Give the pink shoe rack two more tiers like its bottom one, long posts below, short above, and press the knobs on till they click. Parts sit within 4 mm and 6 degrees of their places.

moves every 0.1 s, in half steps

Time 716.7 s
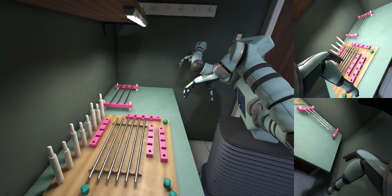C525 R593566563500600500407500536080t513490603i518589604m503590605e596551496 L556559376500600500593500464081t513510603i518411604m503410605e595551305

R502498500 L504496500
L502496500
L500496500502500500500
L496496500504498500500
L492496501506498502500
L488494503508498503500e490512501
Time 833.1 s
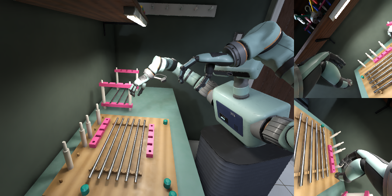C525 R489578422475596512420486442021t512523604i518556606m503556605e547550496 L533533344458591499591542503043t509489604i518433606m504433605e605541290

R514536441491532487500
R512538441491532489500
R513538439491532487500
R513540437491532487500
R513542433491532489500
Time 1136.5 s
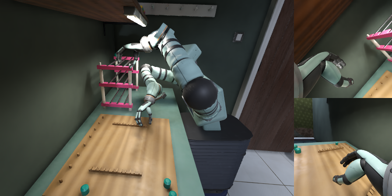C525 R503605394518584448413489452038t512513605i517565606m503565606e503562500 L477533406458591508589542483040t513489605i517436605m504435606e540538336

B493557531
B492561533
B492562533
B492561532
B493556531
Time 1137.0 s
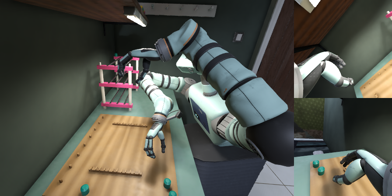C525 R517605342525584452420489441038t512513605i517565606m503565606e502562453 L490533351458591503590542495040t513489605i517436605m504435606e559538295

B494550528
B495542523
B496531516
B498519510
B499508505
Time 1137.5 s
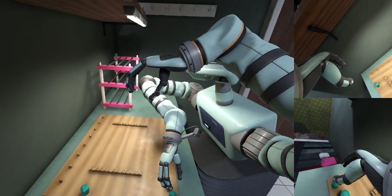C525 R526605318528584453424489435038t512513605i517565606m503565606e504562425 L499533325457591500591543501040t513489605i517436605m504435606e573538271

hold
hold
hold
hold
R504508496
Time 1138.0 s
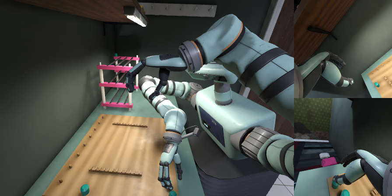C525 R526605319528584453425489435038t512513605i517565606m503565606e504563423 L498533326458591499591542501040t513489605i517436605m504435606e574538271

R504516496500498500500
R504516498
R502512498
hold
hold
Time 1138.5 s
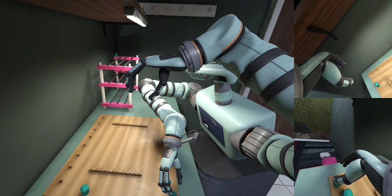C525 R526609317529584454425489435038t512513605i517565606m503565606e504566422 L498533325458591499591542501040t513489605i517436605m504435606e574538271

hold
hold
hold
R502512506
R501528508
R502540506498500498500
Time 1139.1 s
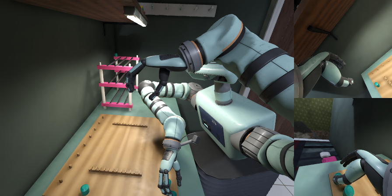C525 R526614318529584453425490435038t512513605i517565606m503565606e503569422 L498533325458591499591542501040t513489605i517436605m504435606e574538271

R502544504 L502496504
R502534502
R502522502
R504510502
hold
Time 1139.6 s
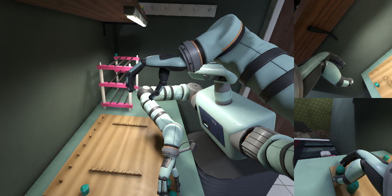C525 R527622318530583453425490435038t512513605i517565606m503565606e503577422 L498533326458591499591542501040t513489605i517436605m504435606e574538271

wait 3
Rt501507500i501497501m500497501
hold
Rt501507500
Rt501507500i501497501m500497501
Rt501507500m500497501
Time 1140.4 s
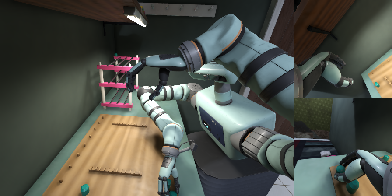C525 R527622318530583453425490435029t513520605i518562607m503562607e503577422 L498533326458591499591542501040t513489605i517436605m504435606e574538271

Ri500496500
Rt500503500i499495499m500496500
Rt500502500i499494499m500495499
Rt500504499m500495499
Ri500495499m500495499
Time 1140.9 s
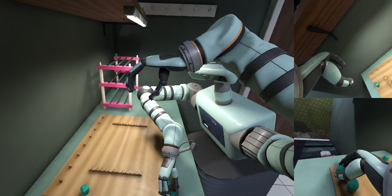C525 R527622318530583453425490435020t514524605i518557607m503557607e503577422 L498533326458591499591542501040t513489605i517436605m504435606e574538271

Rt499505499i500495499m500495499
Rt499506499
R502494502t499508498
R500482502t499509498
R500466506e502470506
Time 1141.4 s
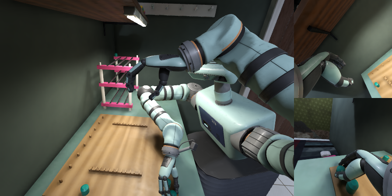C525 R526620318530583453425490435019t513524605i519556607m503556607e503575422 L498533326458591499591542501040t513489605i517436605m504435606e574538271

R493452520500502500500
R481444535500506500500
R468446558500508500500
R456450577500512500500
R452454585500514500500
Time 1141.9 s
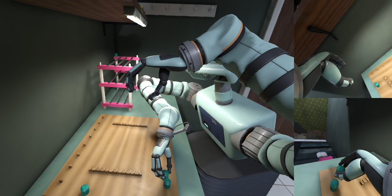C525 R520608328527583451422490439019t513524605i519556607m503556607e502564436 L498533326458591499591542501040t513489605i517436605m504435606e574538271

R449456587500516500500e507466593
R449458587500516500500
R449458587502518500500
R449460589502520500500
R449460589500520500500
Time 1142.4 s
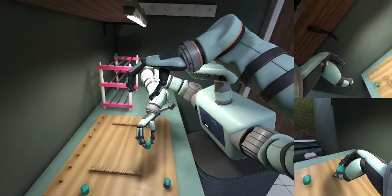C525 R504596354518583447412490454019t513524605i519556607m503556607e506556461 L498533326458591499591542501040t513489605i517436605m504435606e574538271

R449460589500520500500
R449460587502520500500
R449458587502522500500
R449458587500524500500
R450458585500524500500e544488555
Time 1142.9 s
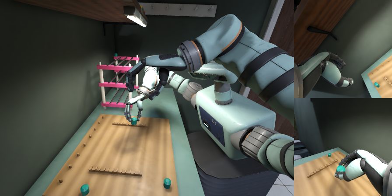C525 R489585378507583445404490473019t513524605i519556607m503556607e517553483 L498533326458591499591542501040t513489605i517436605m504435606e574538271

R450456585502524500500
R452456583502524500500
R452456583500524500500
R452456583500524502500
R452456583502524502500
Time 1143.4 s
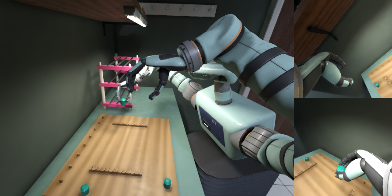C525 R475575399496583444401490493019t513524605i519556607m503556607e528551495 L498533326458591499591542501040t513489605i517436605m504435606e574538271

R452454583502524500500
R452454581500522500500
R452454581500522500500
R452452581502524500500
R452452581502522502500
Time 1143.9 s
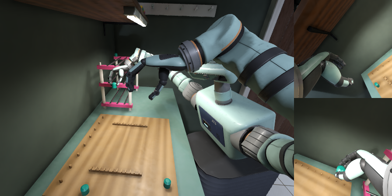C525 R459562424483583447402490517019t513524605i519556607m503556607e534551499 L498533326458591499591542501040t513489605i517436605m504435606e574538271

R452452581502522502500
R452452581500522500500e497490492
R452452579500520502500e495488490
R452452579502518502500
R450452581502518502500
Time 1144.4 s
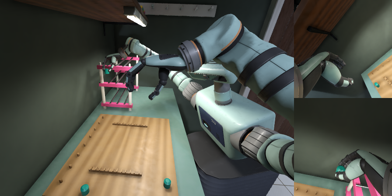C525 R444549447473583452407490535019t513524605i519556607m503556607e533549498 L498533326458591499591542501040t513489605i517436605m504435606e574538271

R450452581502516502500
R452454579502516502500
R459464567500514502500
R466472554500510502500
R475482540502506502500
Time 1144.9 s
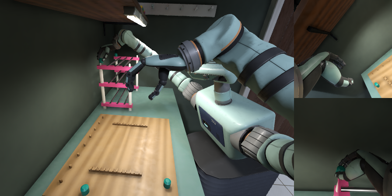C525 R431539467467583455412490546019t513524605i519556607m503556607e527546491 L498533326458591499591542501040t513489605i517436605m504435606e574538271

R484492525502504502500
R493498512
hold
R502496498
hold
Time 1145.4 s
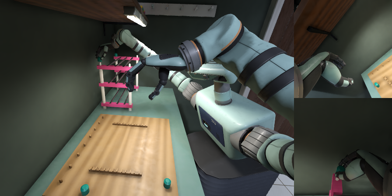C525 R428539471466583456413489548019t513524605i519556607m503556607e526546489 L498533326458591499591542501040t513489605i517436605m504435606e574538271

hold
hold
hold
R504496498
R504496496
R504496496
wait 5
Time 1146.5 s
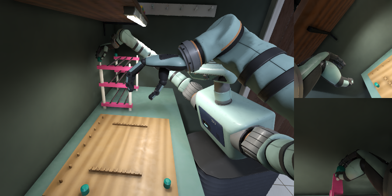C525 R429539471466583456413489548019t513524605i519556607m503556607e526546489 L498533326458591499591542501040t513489605i517436605m504435606e574538271

R504498498500500496500
R504498496502500494500
R502498496503500492500
R502498496503500490500
R504496496503500492500
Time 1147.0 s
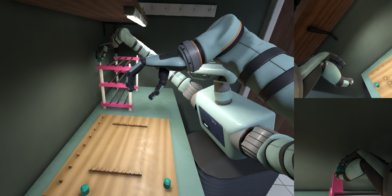C525 R429539470471586458412494548019t513524605i519556607m503556607e524545486 L498533326458591499591542501040t513489605i517436605m504435606e574538271

R504498496
R504502498
R504504500
R504508500
R504510498
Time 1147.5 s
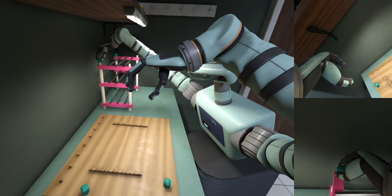C525 R429540470472586458412495548019t513524605i519556607m503556607e524545486 L498533326458591499591542501040t513489605i517436605m504435606e574538271

R502512500
R500516500
R500516500t499502499
Rt498503499
Rt498504499m500496499
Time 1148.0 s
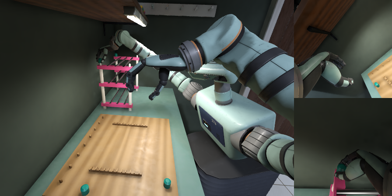C525 R429543470472586458412495548019t513524605i519554606m503557607e524547488 L498533326458591499591542501040t513489605i517436605m504435606e574538271

R502502500t498507498
Rt498508498
Rt498510498i500497499
hold
hold
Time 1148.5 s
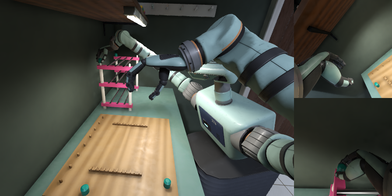C525 R429543470472586458412495548018t513525605i519554606m503557607e524547488 L498533326458591499591542501040t513489605i517436605m504435606e574538271

R502494502
R502480502
R502472500
R504470496
R506478496
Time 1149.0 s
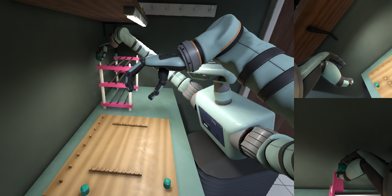C525 R429539470473587458412495548017t512526605i519554606m502558608e523544485 L498533326458591499591542501040t513489605i517436605m504435606e574538271

R504490498
hold
R502498500
hold
hold
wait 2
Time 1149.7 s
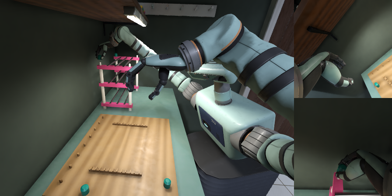C525 R429538470472587458412495548017t512526605i519554606m502558608e523544484 L498533326458591499591542501040t513489605i517436605m504435606e574538271

hold
R502508500
R500516498498500500500
R500514498e502504504
R502508500
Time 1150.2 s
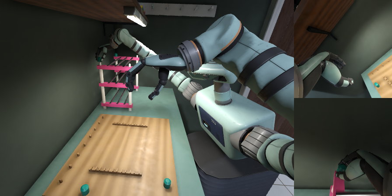C525 R428541470472586457412496548017t512526605i519554606m502558608e524545486 L498533326458591499591542501040t513489605i517436605m504435606e574538271

R504506498
R504508498
R502508498
R502508500
R504508500
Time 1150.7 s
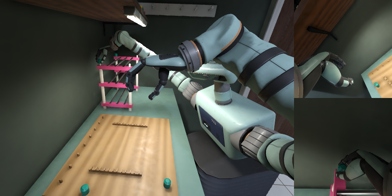C525 R428544470472586457412496548017t512526605i519554606m502558608e524546488 L498533326458591499591542501040t513489605i517436605m504435606e574538271

R504508498
R502504498
R502500498
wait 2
Rt499501499i500498499m500496499
Rt499500500i500499500m500499500
Rt500499500i500501500m500501500
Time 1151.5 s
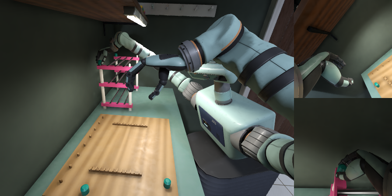C525 R428546470473586457412496548019t511524605i519554606m502558608e525547489 L498533326458591499591542501040t513489605i517436605m504435606e574538271

Ri500502500m500502500
Rt500499500i500503500m500502500
Rt500498500i500503500m500503500
Rt500495500i500506500m500505499
Rt501493499i499506499m501504498
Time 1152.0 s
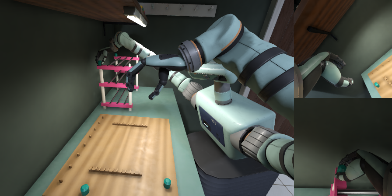C525 R428546470473586457412496548023t511523605i519557606m502561608e525547489 L498533326458591499591542501040t513489605i517436605m504435606e574538271

Rm501501498
Rt501497500i499502500
Rm500498499
hold
Rm500499500
hold
R504494500
R504482500
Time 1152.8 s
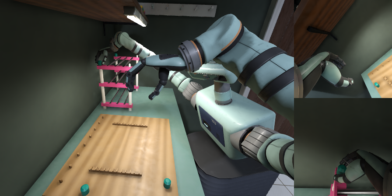C525 R428545470473586457412496548032t512517605i518562606m503562606e525547489 L498533326458591499591542501040t513489605i517436605m504435606e574538271

R504470498
R504466498
R502468498
R502480498
hold
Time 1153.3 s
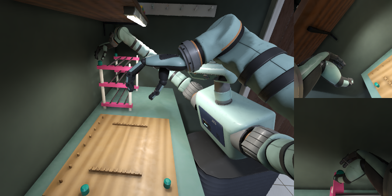C525 R428539470473586457412496547032t512517605i518562606m503562606e523544484 L498533326458591499591542501040t513489605i517436605m504435606e574538271

R504496500
hold
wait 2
R504498498516502499500t500506500i500493500m500494500
R504498496530504496500
R505496492534506495500t500506500i500493500m500494500
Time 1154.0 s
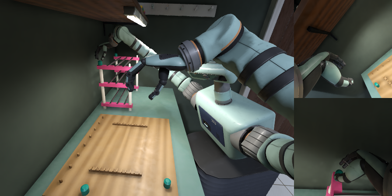C525 R429539470473591468413491548024t513520605i518558606m503558606e523543483 L498533326458591499591542501040t513489605i517436605m504435606e574538271

R503498492536506495500t500506500i500493500m500494500
R504498494536506495500i500493500m500494500
R504498494537506493500t500505500i500493500m500494500
R504498496537506493500t500506499i500495499m500494499
R504500494533504494500t500506499
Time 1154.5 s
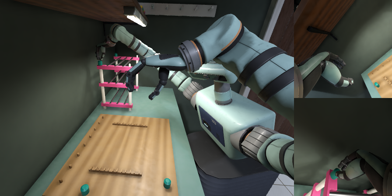C525 R429539470477597499415481548010t513527605i518549606m503550606e520540476 L498533326458591499591542501040t513489605i517436605m504435606e574538271

R504504496520502497500i500496499m500498499
R502508498t500501500i500499500m500499500
R500512502t500501500
R500514504t501505499i499497499m500498500
R496518502t501509497i499494498m501497499
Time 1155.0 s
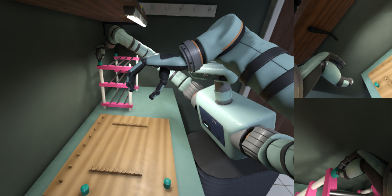C525 R429541470478597512415475547002t513532604i518546605m503547605e520541477 L499533326457591499591543501040t513489605i517436605m504435606e574538271

R492526503t501507498i500495498e496506500
R492530505t501505498i500496498
R491530507m500497500
R489530509
hold
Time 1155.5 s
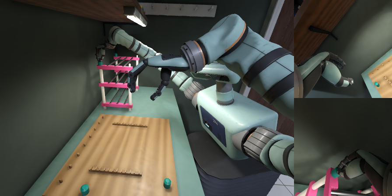C525 R429541469478597512415475546002t513533603i518547605m504548604e520540476 L499533325457590500590543501040t513489605i517436605m504435606e573538271

hold
hold
R489532509
R489534509
hold
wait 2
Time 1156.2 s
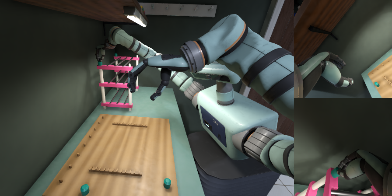C525 R429542469477597512415474546002t512533603i518547605m503548604e520541476 L499533325457590500590543501040t513489605i517436605m504435606e573538271

R493516508t501502500i499497499m500498501
R498500506t500493501i500505501m500506502
R502490504t500485501i500515500m500514501
R508484501496500500500t500482501i500518500m500516501
R512482503484498503500m500515501
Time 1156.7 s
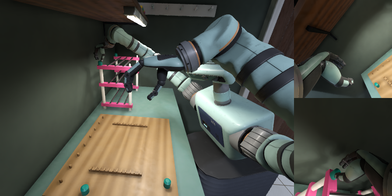C525 R428540469479597509415477547029t512519605i518561605m503561605e520540475 L498533326458591499591542501040t513489605i517436605m504435606e573538271

R510488507471496506500m500507500
R506496506465494507500m500502500
R501500508464494505500
R500500506464494505500
R500498506464496505500
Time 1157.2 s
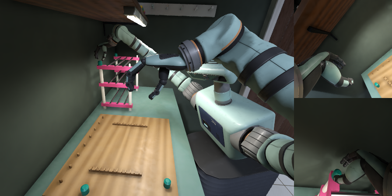C525 R429539470474594476413488548037t512514604i518565605m503565605e522542481 L498533326458591499591542501040t513489605i517436605m504435606e574538271

R502498506464496505500
R504500506467496506500
R504514504480496505500
R502524500
R502526498
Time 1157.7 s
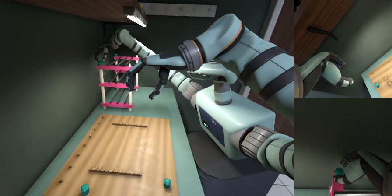C525 R428542471472586457412495548037t512514604i518565605m503565605e524546487 L498533326458591499591542501040t513489605i517436605m504435606e574538271

R502520498
R504510498
hold
hold
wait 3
Rt501506501i501497501m500497501
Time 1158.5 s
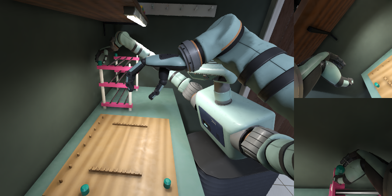C525 R429545471472586457412495548037t512514604i518565605m503565605e525547489 L498533326458591499591542501040t513489605i517436605m504435606e574538271

hold
Rt501507500
Rt501508500i500497501m500497501
hold
Ri500497501m500497501
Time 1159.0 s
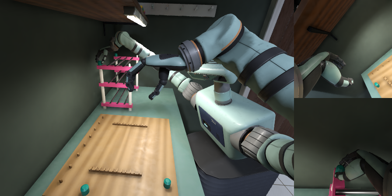C525 R429545471472586457412495548024t514524605i519561607m503561607e525547489 L498533326458591499591542501040t513489605i517436605m504435606e574538271

Rt500503499i500497500m500496500
Rt500501500i500497500m500496500
Rt499500500i500496500m500496500
Rm499495499
Rt499500500
hold
Rt498501499
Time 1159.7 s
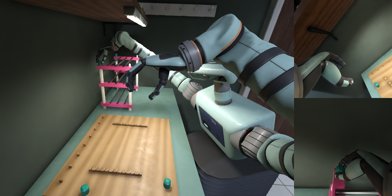C525 R429545471472586458412495548021t513522606i519557607m502556607e525547489 L498533326458591499591542501040t513489605i517436605m504435606e574538271

R502496500
R502494500
R502492498
R504490498
hold
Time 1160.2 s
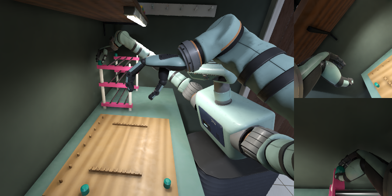C525 R428544471472586458412495548022t511521605i519556607m502555607e524547488 L498533326458591499591542501040t513489605i517436605m504435606e574538271

hold
hold
hold
hold
R504500498
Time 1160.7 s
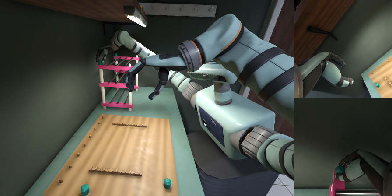C525 R428544471472586458412495548022t511521605i519556607m502555607e524547488 L498533326458591499591542501040t513489605i517436605m504435606e574538271

R504504498
hold
R502500500
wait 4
Rt499492500i499503500m500503500
Rt499491500
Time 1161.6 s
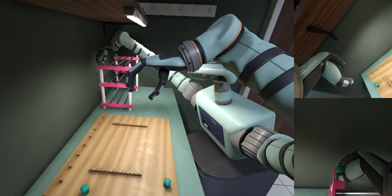C525 R428545471472586458412495548021t512521605i519556607m502555607e524547489 L498533326458591499591542501040t513489605i517436605m504435606e574538271

Rt499491500
R504496498t499492500i499503500m500503500
Rt499495499m501503499
Rt499498499i500503499m501503499
Rm501503499
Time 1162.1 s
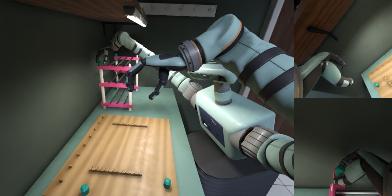C525 R428545471472586458412495548038t510510604i517561607m503560606e525548489 L498533326458591499591542501040t513489605i517436605m504435606e574538271

Rt500501500i500503500m501503499
Ri500503499m500503499
Rm500504500
Rt500501500i500503499
Ri500502500
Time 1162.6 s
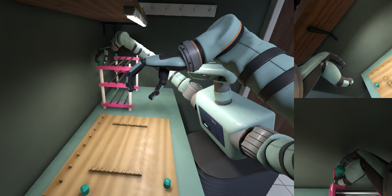C525 R428545471472586458412495548041t510511604i517564606m503565605e525548489 L498533326458591499591542501040t513489605i517436605m504435606e574538271

R502496496t503503500i501500500m500499500
R497492486i500499500m500499500
R490486471
R487484453e481484464
R495484437500498500500
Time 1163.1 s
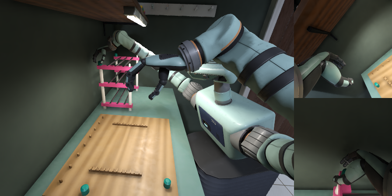C525 R426543465472586457412495548038t512513604i517565606m503565605e522545484 L498533326458591499591542501040t513489605i517436605m504435606e574538271

R529498430500492502500
R563518430500488502500
R579528436498486500500
R583532438498482500500
R581534438498480500500
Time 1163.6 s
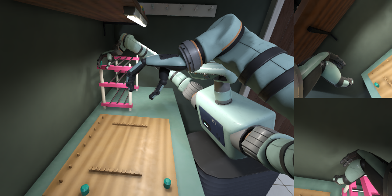C525 R441548446476586455408494538038t512514604i517565606m503565605e529548494 L498533326458591499591542501040t513489605i517436605m504435606e574538271

R579536436498480498500
R579536434498478498500
R579536434498476500500
R575536433498476500500
R573538431498476500500
